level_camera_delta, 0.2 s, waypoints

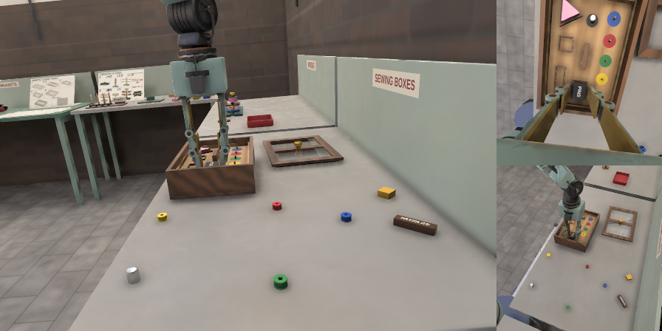R -116 245 829, 0 100 0, 100 0 -1, 46. Base. Camera 328, -3 31 95, 100 9 0

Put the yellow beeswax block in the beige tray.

R500485500500500500500 B500500500
